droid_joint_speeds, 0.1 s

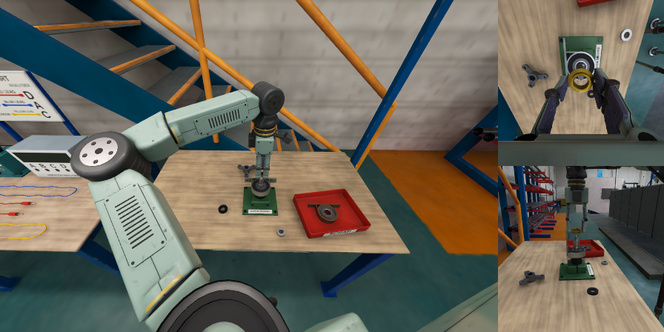R joints -28 105 77 108 71 97 29, 624 -216 195, 0 0 -100, -93 36 0, 43. Torso joints 591. Base. Camera 234 -28 602, 69 -25 -68, -34 -94 0

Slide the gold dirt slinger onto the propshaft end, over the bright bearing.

[0.00, -0.06, 0.08, 0.06, 0.08, -0.07, -0.02, 0.72, -0.001, 0.000, 0.000, 0.00]
